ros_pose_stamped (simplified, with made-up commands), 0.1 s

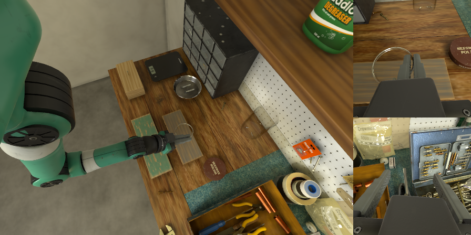R 534 -200 192, 84 0 -54, 0 -100 0, 80. L 269 287 88, 79 27 -55, 34 -94 4, 5. Base. Camera 204 61 781, 3 43 -90, 100 -7 0
right_pose: {position: {x: 0.5345, y: -0.1996, z: 0.1919}, orientation: {x: -0.878, y: 0.000, z: -0.479, w: 0.000}}
right_gripper: {position: 0.0800}
left_pose: {position: {x: 0.2690, y: 0.2866, z: 0.0876}, orientation: {x: -0.865, y: -0.160, z: -0.470, w: 0.067}}
left_gripper: {position: 0.0048}
base: {forward: 0.0000, left: 0.0000, turn_left: 0.000}

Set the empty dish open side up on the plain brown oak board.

right_pose: {position: {x: 0.5345, y: -0.1996, z: 0.1922}, orientation: {x: -0.878, y: 0.000, z: -0.479, w: 0.000}}
left_pose: {position: {x: 0.2561, y: 0.2855, z: 0.0559}, orientation: {x: -0.877, y: -0.130, z: -0.454, w: 0.086}}
left_gripper: {position: 0.0057}
base: {forward: 0.0000, left: -0.0001, turn_left: 0.000}
